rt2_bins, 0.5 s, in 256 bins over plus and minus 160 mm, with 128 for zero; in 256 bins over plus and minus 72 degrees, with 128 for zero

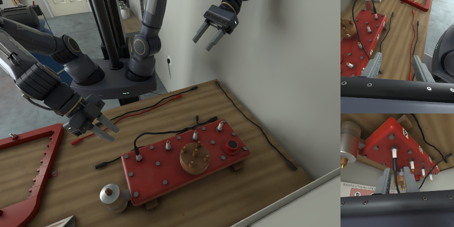R 575 82 196, 22 59 -78, -94 34 0, 25. L 315 407 335, 35 -67 -65, -88 -47 1, 60. Base. Camera 884 230 628, -65 7 -76, 11 99 -1

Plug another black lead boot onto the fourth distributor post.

0 89 58 168 83 142 141 177 150 125 97 146 133 72 181 128 128 128
